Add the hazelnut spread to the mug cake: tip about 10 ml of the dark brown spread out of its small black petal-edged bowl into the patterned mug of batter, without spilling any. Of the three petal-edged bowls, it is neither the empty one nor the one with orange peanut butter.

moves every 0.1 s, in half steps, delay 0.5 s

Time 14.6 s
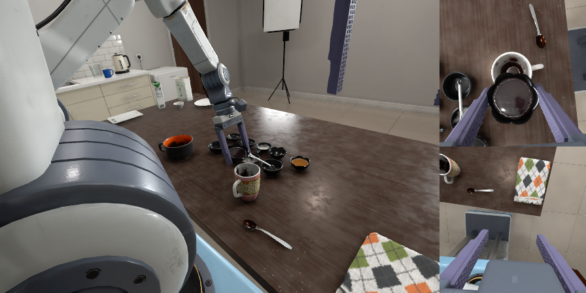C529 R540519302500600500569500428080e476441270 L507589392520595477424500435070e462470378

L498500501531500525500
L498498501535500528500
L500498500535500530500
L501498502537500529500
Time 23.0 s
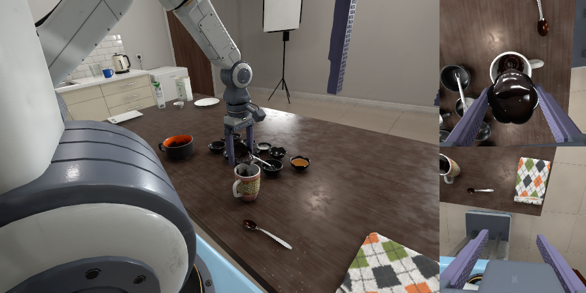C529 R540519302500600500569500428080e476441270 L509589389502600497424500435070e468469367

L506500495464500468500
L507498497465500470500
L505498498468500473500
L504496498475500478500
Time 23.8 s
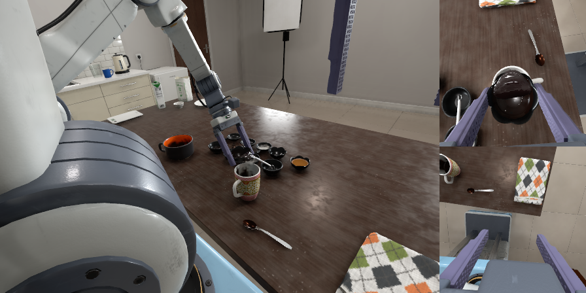C529 R540519302500600500569500428080e476441270 L510588388535584458424499435070e460473384

hold
hold
hold
hold
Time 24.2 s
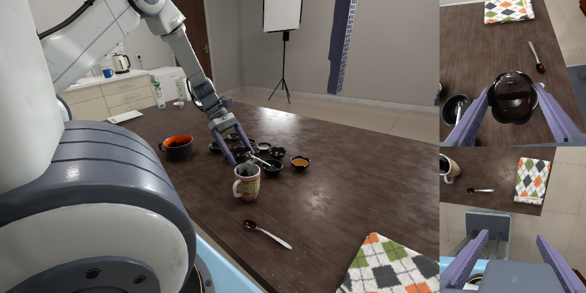C529 R540519302500600500569500428080e476441270 L511588388542576451424500435070e458477389

hold
hold
hold
hold
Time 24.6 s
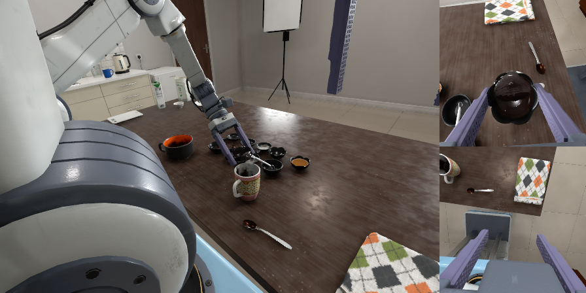C529 R540519302500600500569500428080e476441270 L511588388542576451424500435070e458477389

hold
L500500500501500502500
L498500501503500503500
L498500501504500505500
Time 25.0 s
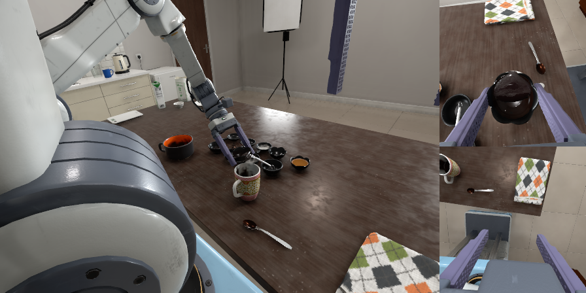C529 R540519302500600500569500428080e476441270 L511588388542576451424500435070e458477389

L498500501507500506500
L498500501507500506500
L500500500507500506500
L500500500507500506500
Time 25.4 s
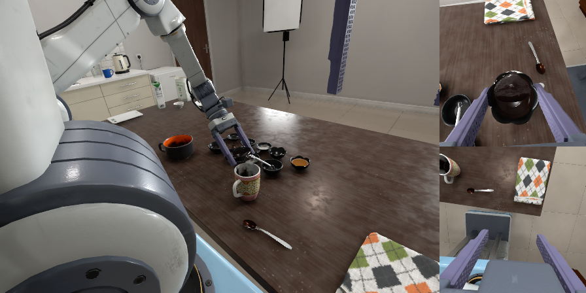C529 R540519302500600500569500428080e476441270 L511588388542576451424500435070e458477389

L500498500508500507500
L499498503508500507500
L499500503508500507500
L498500501507500506500
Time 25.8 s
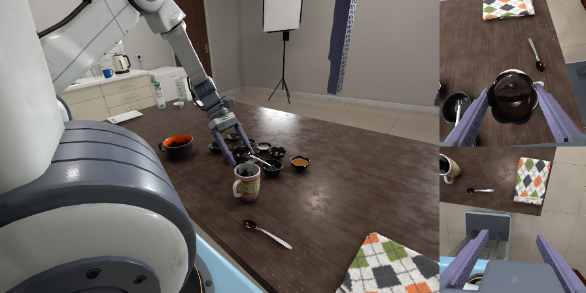C529 R540519302500600500569500428080e476441270 L510588388540579454424500435070e459476388

L498500501507500506500
L498498501507500506500
L498498501507500506500
L501500502507500506500
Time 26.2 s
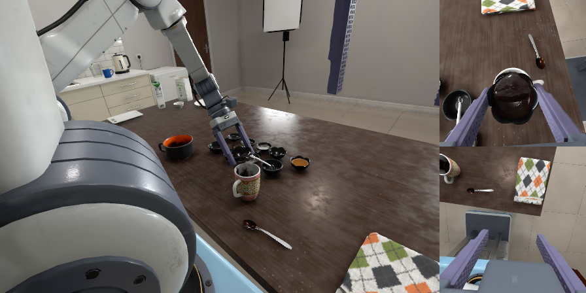C529 R540519302500600500569500428080e476441270 L510588388536583457424500435070e459475386

L498500501507500506500
L498500501507500506500
L498498501510500507500
L499498503510500507500
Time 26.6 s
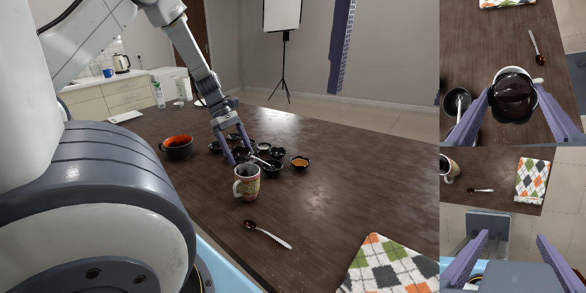C529 R540519302500600500569500428080e476441270 L510588388534586461424500435070e460473384

L501498502507500506500
L499500503507500506500
L500500500507500506500
L500500500507500506500
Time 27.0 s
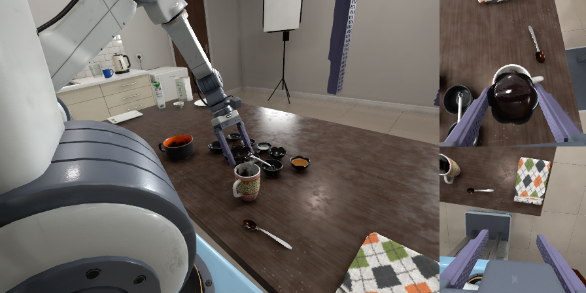C529 R540519302500600500569500428080e476441270 L510588388531588464424500435070e460472382

L498500501507500506500
L499498503508500507500
L498498501508500507500
L500498500507500506500
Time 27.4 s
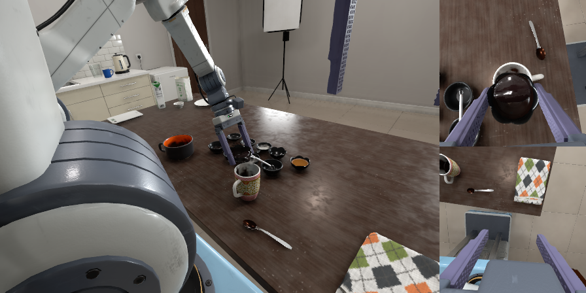C529 R540519302500600500569500428080e476441270 L510588389527591468424500435070e461471380

L498500501507500506500
L499500503507500506500
L499498503507500506500
L501498502507500506500
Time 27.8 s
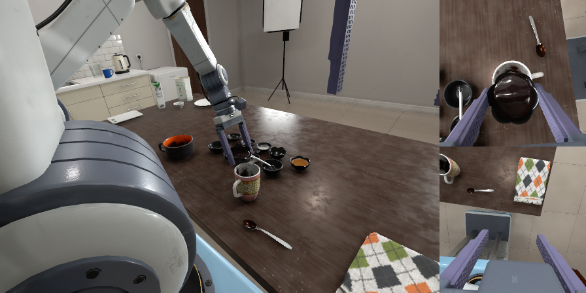C529 R540519302500600500569500428080e476441270 L510588389524593472424500435070e461470379

L500498500508500507500
L500500500508500507500
L498500501507500506500
L498500501507500506500
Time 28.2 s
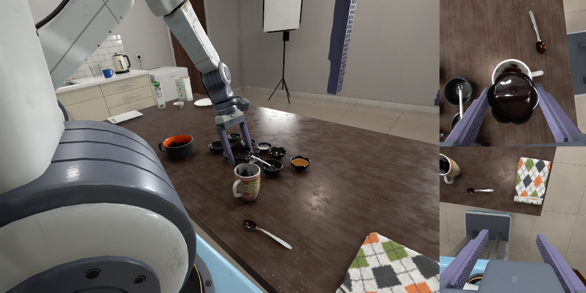C529 R540519302500600500569500428080e476441270 L509588389521595476424500435070e462469377

L498500501507500506500
L500500500509500505500
L500500500509500505500
L500500500508500507500
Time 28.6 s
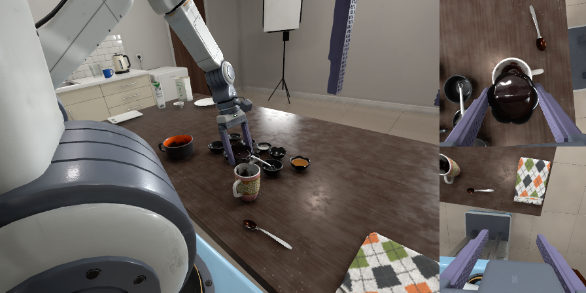C529 R540519302500600500569500428080e476441270 L509588389517597480424500435070e463469375

L500500500508500507500
L501500502508500507500
L498500501507500506500
L498500501507500506500
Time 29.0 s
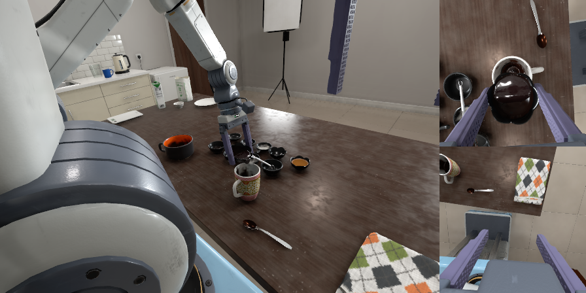C529 R540519302500600500569500428080e476441270 L509588389514598484424500435070e464468373

L500500500507500506500
L500500500507500506500
L500500500507500506500
L498500501507500506500
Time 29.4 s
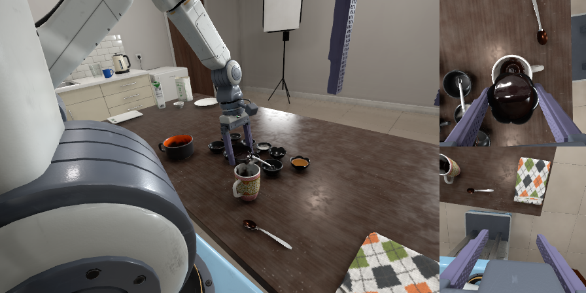C529 R540519302500600500569500428080e476441270 L509588389510599489424500435070e465468372

L500498500507500506500
L500498500508500507500
L501500502508500507500
L500500500508500507500
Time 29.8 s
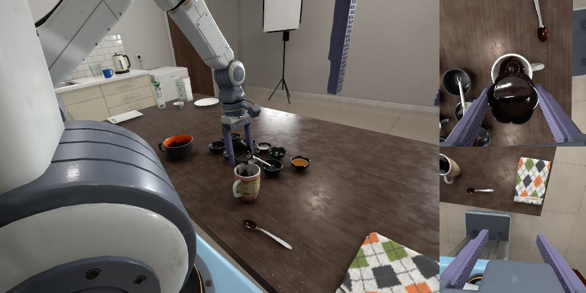C529 R540519302500600500569500428080e476441270 L509589389507599492424500435070e466468370

L498500501507500506500
L498500501507500506500
L498500501507500506500
L500500500507500506500
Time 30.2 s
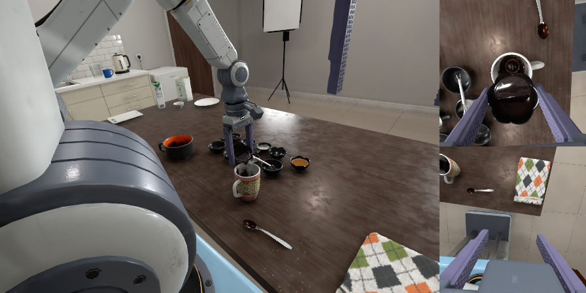C529 R540519302500600500569500428080e476441270 L509588390503600497424500435070e467468368

L500500500509500505500
L500500500509500505500
L500500500508500507500
L500498500508500507500
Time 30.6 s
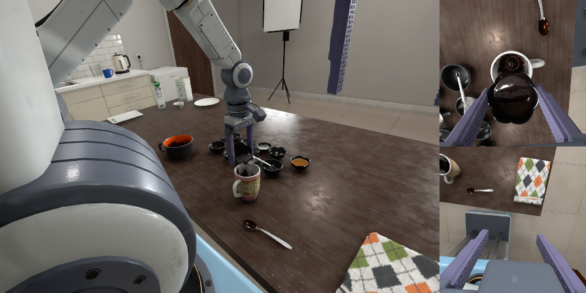C529 R540519302500600500569500428080e476441270 L509589390499600501424500435070e468469367

L500498500508502507500
L501498502507502506500
L498500501507500506500
L498500501507500506500
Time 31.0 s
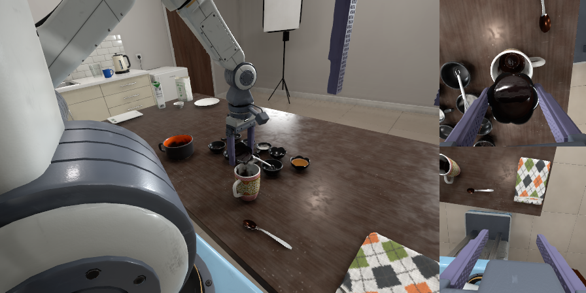C529 R540519302500600500569500428080e476441270 L509589390496600505424500435070e469469365

L500500500507500506500
hold
hold
hold
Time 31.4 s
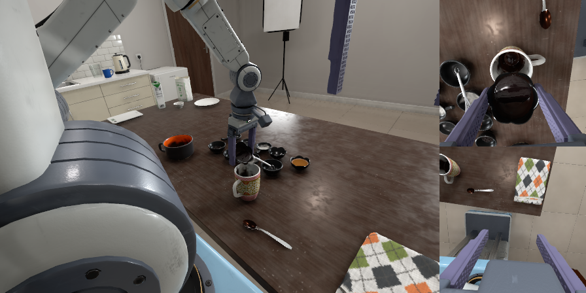C529 R540519302500600500569500428080e476441270 L509589390492599509424500435070e470470364

hold
hold
hold
hold
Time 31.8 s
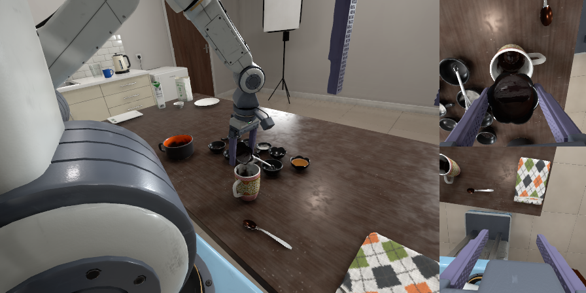C529 R540519302500600500569500428080e476441270 L509589390489599513424500435070e472470363

hold
hold
hold
hold
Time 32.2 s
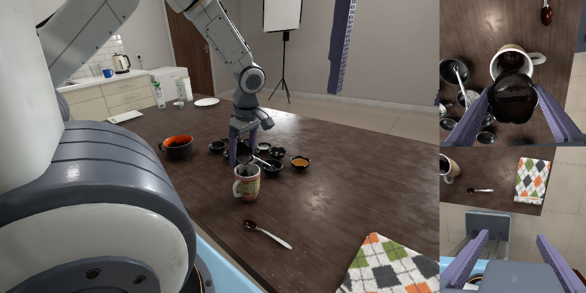C529 R540519302500600500569500428080e476441270 L509589390489599513424500435070e472471363

hold
L500498500497500497500
L500498500492500493500
L499498498483500486500
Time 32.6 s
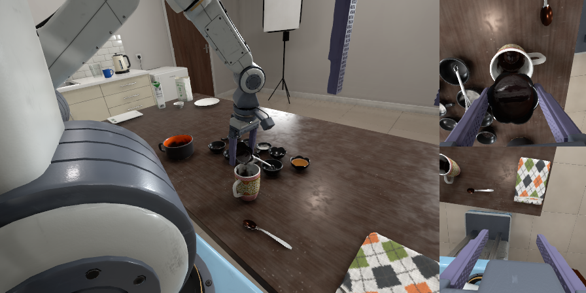C529 R540519302500600500569500428080e476441270 L509589390489599513424500435070e472471363

L499498498476500480500
L501498497469500475500
L501498497465500472500
L503498497465500470500
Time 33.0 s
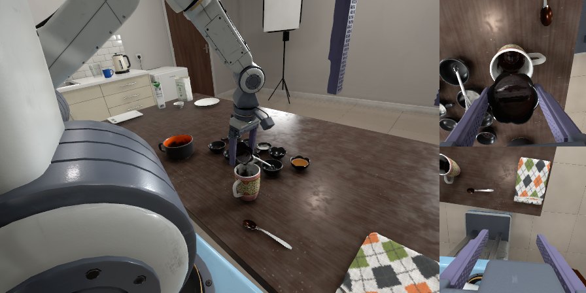C529 R540519302500600500569500428080e476441270 L509589390490599512424500435070e472471363

L504496498464500468500
L505496498464500468500
L505498496464500468500
L505498496465500470500
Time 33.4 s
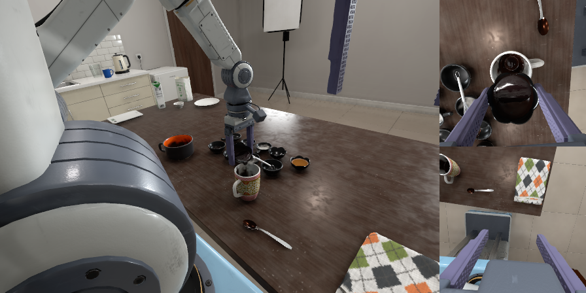C529 R540519302500600500569500428080e476441270 L509589389501600498424500435070e468469367

L505498496468500473500
L506496499475500478500
L504498498484500483500
L502498499491500489500
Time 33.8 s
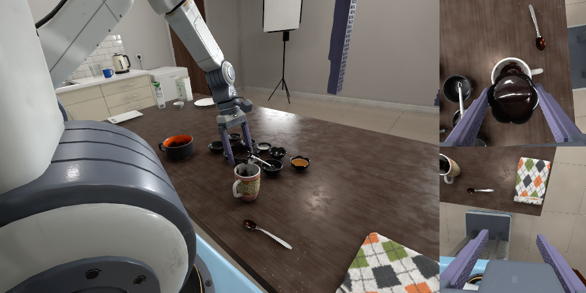C529 R540519302500600500569500428080e476441270 L509588389519596477424499435070e463469375

hold
hold
L500498500
hold
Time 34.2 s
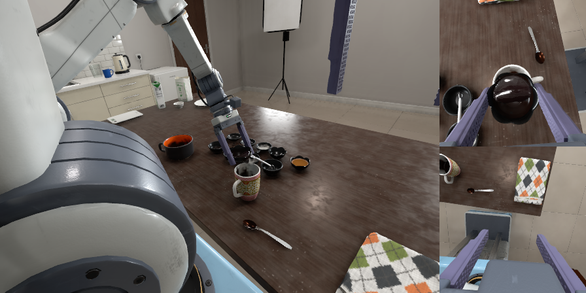C529 R540519302500600500569500428080e476441270 L510588388532587462424499435070e460472383

hold
hold
hold
L500500500
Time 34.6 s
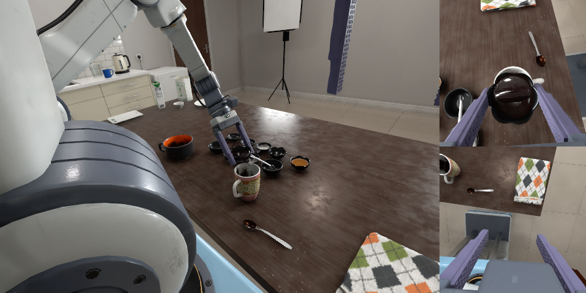C529 R540519302500600500569500428080e476441270 L510588388535584459424500435070e459474385

hold
hold
hold
hold
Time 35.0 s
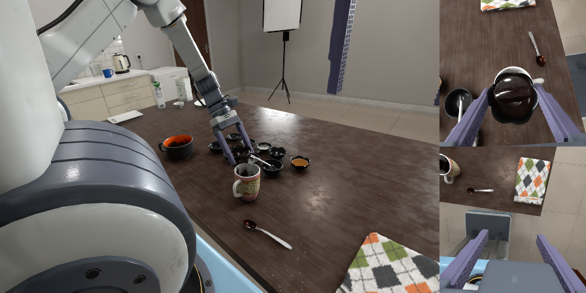C529 R540519302500600500569500428080e476441270 L510588388535584459424500435070e459473385

hold
hold
hold
hold
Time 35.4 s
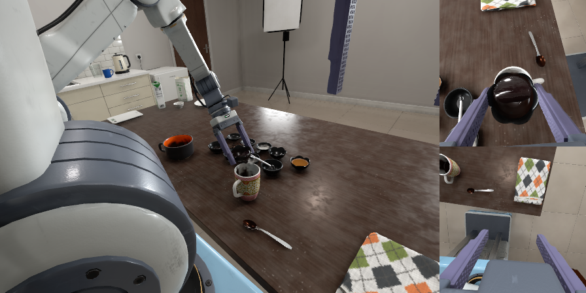C529 R540519302500600500569500428080e476441270 L510588388535584459424500435070e459474385

hold
hold
hold
hold
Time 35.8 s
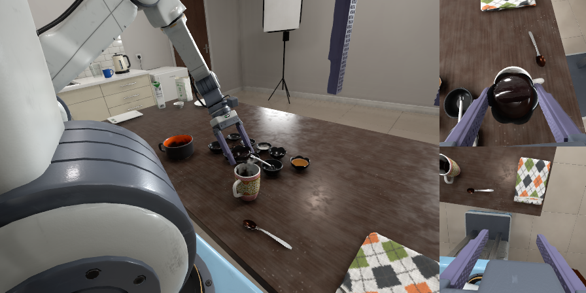C529 R540519302500600500569500428080e476441270 L510588388535584459424500435070e459474385

hold
hold
hold
hold
